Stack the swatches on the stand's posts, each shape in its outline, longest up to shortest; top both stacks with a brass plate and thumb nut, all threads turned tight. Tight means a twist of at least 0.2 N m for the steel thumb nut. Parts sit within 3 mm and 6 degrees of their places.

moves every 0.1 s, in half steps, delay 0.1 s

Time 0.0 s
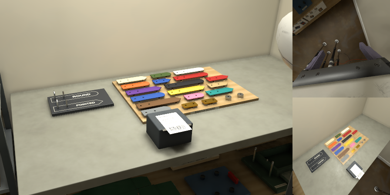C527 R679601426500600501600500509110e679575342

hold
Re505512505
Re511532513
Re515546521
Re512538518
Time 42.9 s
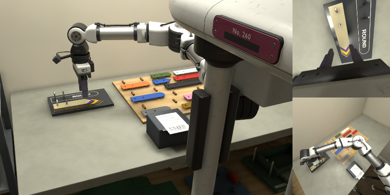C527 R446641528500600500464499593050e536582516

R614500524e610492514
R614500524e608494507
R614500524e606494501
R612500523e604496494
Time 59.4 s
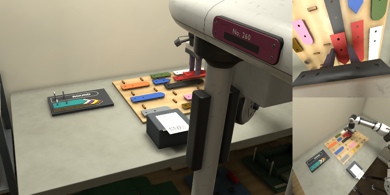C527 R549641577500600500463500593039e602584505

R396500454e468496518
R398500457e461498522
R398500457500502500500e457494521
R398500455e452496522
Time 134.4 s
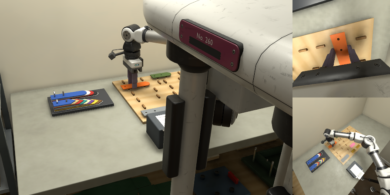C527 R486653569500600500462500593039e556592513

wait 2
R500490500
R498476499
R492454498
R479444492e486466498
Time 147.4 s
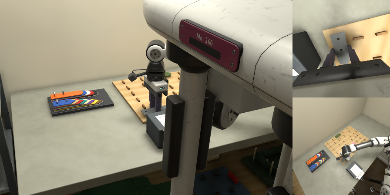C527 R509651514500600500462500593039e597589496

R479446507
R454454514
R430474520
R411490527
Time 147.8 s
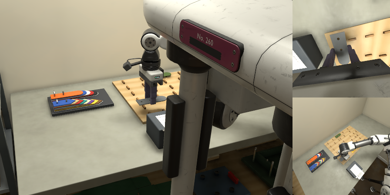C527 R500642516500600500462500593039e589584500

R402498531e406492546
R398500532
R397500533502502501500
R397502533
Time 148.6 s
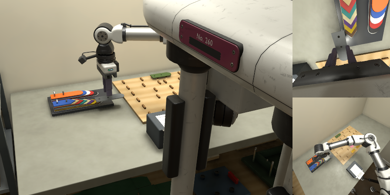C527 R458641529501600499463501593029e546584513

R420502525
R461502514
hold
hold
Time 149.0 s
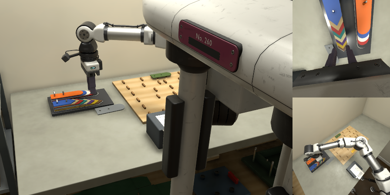C527 R447641532500600500463501593029e535585513

hold
R509500498500500500521
R519500497500498500500
R539500494
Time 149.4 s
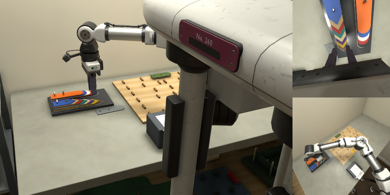C527 R449641532500600500463500593038e538585513

R557502491500496500500
R574506488e575500498
R583512484500496500500e583498494
R577520486e579502491
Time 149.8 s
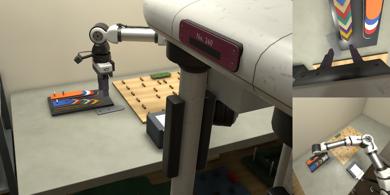C527 R463643529500600500461500592050e552585513

R561524488498496499500
R540524492
R522518496
R509510498500500500500
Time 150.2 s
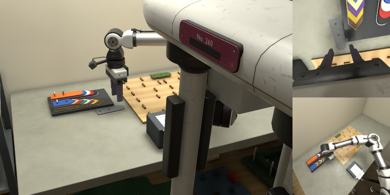C527 R473647528500600500459500591050e561587512

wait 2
R500500500
R500502500
R502516501
R501532502
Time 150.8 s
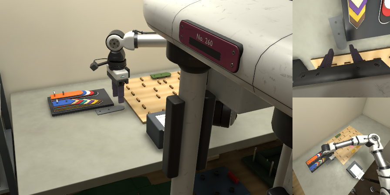C527 R473648528500600500459500591050e562588512

R501542502
R500542500
R500532500
R500518500e500502500
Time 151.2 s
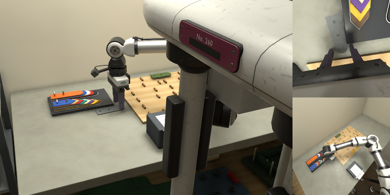C527 R473656528500600500459500591050e562593512

hold
R500502500
hold
R500500500500500500479
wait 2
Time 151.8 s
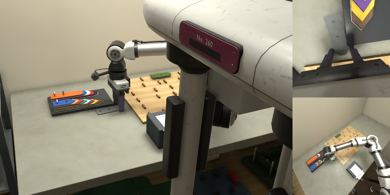C527 R473658528500600500459500591050e562592512

hold
hold
hold
R500494500
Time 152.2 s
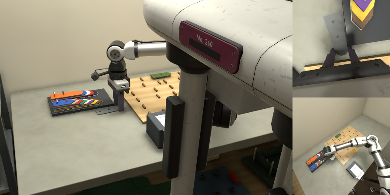C527 R473658528500600500459500591039e562592512

R500482500
R500460500
R498436501
R483428508e485466500
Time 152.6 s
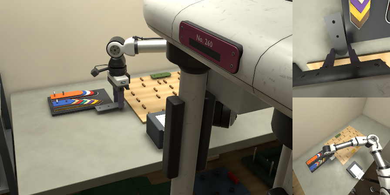C527 R473650528500600500459500591039e562589512

R461442514e457466505
R435464523500502500500
R412486531
R398496538500502500500
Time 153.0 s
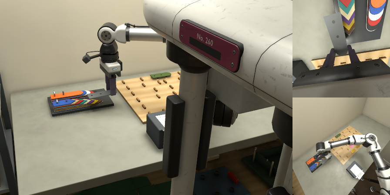C527 R461641533500600499460501592039e549585513

R393502541502504501500
R396502539502504501500e384504492
R398502538e384502484
R407502536502502501500e388502477
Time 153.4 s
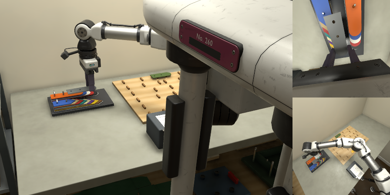C527 R440641541501600499462501592039e525587512

R421504530502504501500
R442506523
R465510515
R483508508502502501500
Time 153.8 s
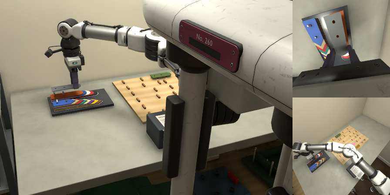C527 R427642545501600499463501593039e508588507

R495504503
hold
hold
R499502502
R499506504500498500500
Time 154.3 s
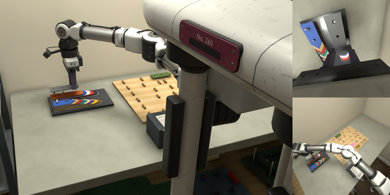C527 R426643546500600500464500593039e507589507

R498510501
R498512499
R500510500
R502510501
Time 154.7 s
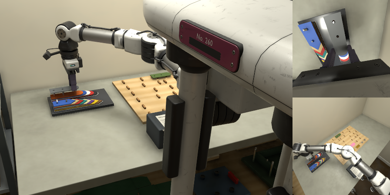C527 R426645546500600500463500593039e507590507

R500510500
R500510500
R500510500
R500512500
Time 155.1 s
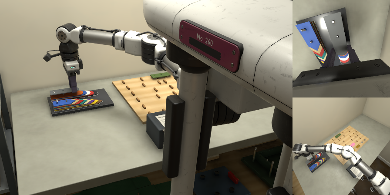C527 R426647546500600500463500593039e507591507

R500512500
R500510500
R499510502
R499510502
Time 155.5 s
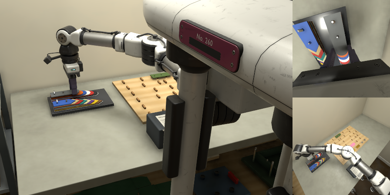C527 R426649546500600500463501593039e507592507

R500508500502500501511
hold
hold
hold
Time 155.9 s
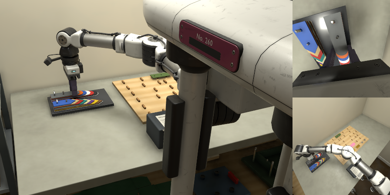C527 R426650546500600500463500593050e508593507

hold
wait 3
R499488502
R501474502
R514460508
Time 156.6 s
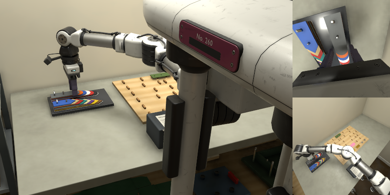C527 R426648546500600500463500593050e508592507

R533456517e524474509
R559468535e548478515
R578486547e563486520
R593498555e571496522
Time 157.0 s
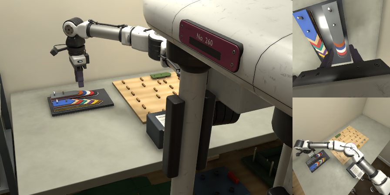C527 R437642552500600501463499593050e517588510

R594500556e574496517
R597500554498500499500
R596500556
R596500556
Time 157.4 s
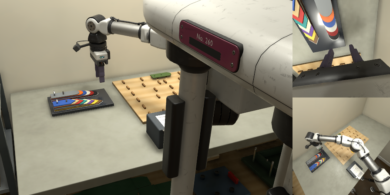C527 R457641564500600500463500593050e531588513

R596500556e559500504
R597500554e556494501
R594500556
R594500556
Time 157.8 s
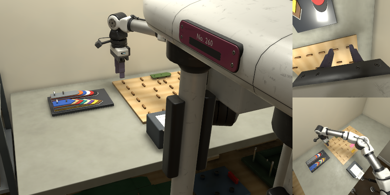C527 R477641575500600500463500593050e542588514

R596500556
R596500556e529500500
R596500556e523498498
R596500556e518498497
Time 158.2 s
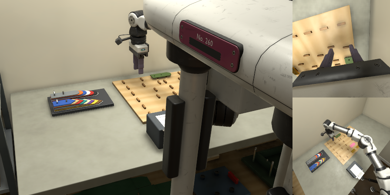C527 R497641587500600500463500593050e549588514

R594502556500502500500
R587506552
R575512544
R550520531
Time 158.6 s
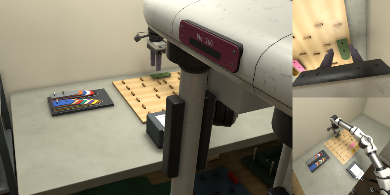C527 R515643598500600499464501593050e548590514

R526522518
R510514507
hold
hold
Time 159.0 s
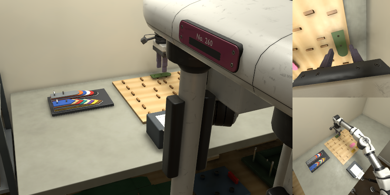C527 R519646600500600500464500593050e546592514

hold
R498512499500498500500
R497524497
R499532498
R500530500
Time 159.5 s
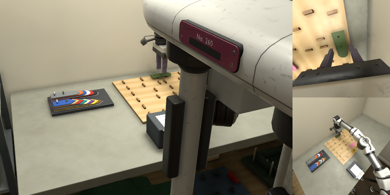C527 R518649599500600500463500593050e548594514

R500522500
R500512500
R500506500
hold
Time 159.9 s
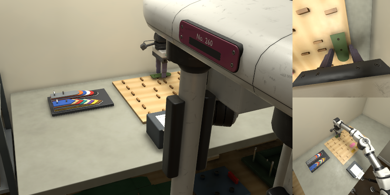C527 R518653599500600500463500593050e548596514

R500500500500500500480
hold
R500500500
hold
hold
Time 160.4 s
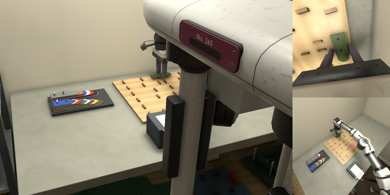C527 R518653599500600500463500593040e548596514

hold
R500498500
R500486500
R498472499
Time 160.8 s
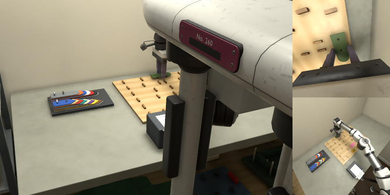C527 R518652599500600500463500593039e548595514

R490454493
R475444487e505464495
R450456471e512466495
R427478457
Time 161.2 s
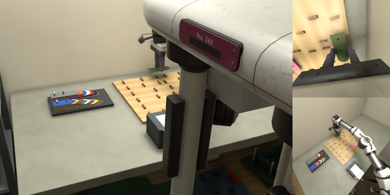C527 R513642597500600500463500593039e549589514

R409496447
R403496446
R400500443
R400500443e475492499
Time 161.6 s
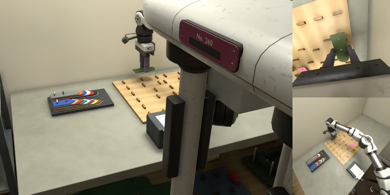C527 R494641585500600500463500593039e548589514

R400500443
R402500443
R401500445
R401500445e449498498
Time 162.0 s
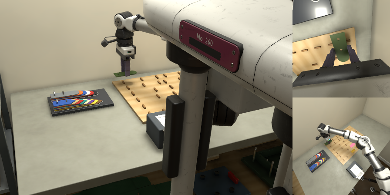C527 R473642574500600500463500593039e540588514

R400500443e445496495
R402500443e440496493
R401500445e434498490
R401498445e431502487
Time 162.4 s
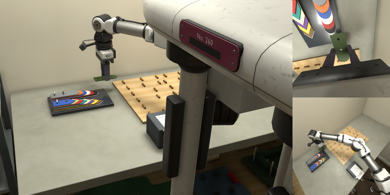C527 R452642562500600500463500593039e527587512

R399500445e424504483
R401502445502502501500e425500479
R403500446e420500475
R407498447e419504471
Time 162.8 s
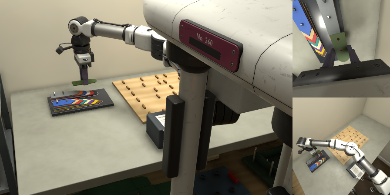C527 R432642551500600500464500593039e511588508

R419502455e428502469
R436504463
R457506475
R475508487
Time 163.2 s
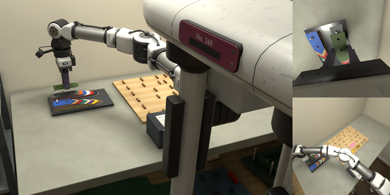C527 R418642542500600500464500593039e498589502

R489506495
hold
hold
hold
hold
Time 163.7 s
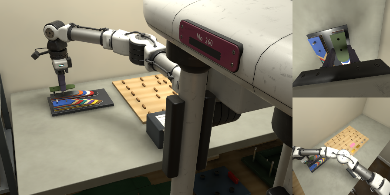C527 R416643542500600500464500593039e497589502

R500504500
R500508500
R500512500
R500512500
R500512500
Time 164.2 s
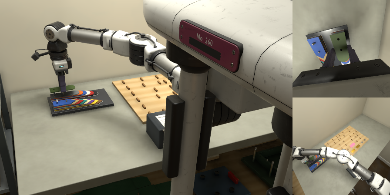C527 R416645542500600500464500593039e497590502

R500510500
R500510500
R500510500
R500510500
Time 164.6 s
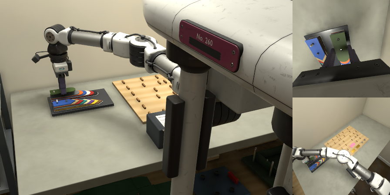C527 R416647542500600500464500593039e497591502

R500512500
R500512500
R500510500500500500511
R500506500
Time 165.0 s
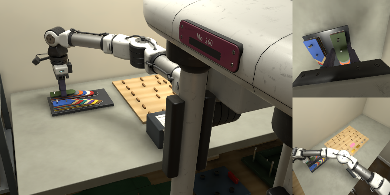C527 R416649542500600500464500593039e498593502

hold
hold
hold
hold
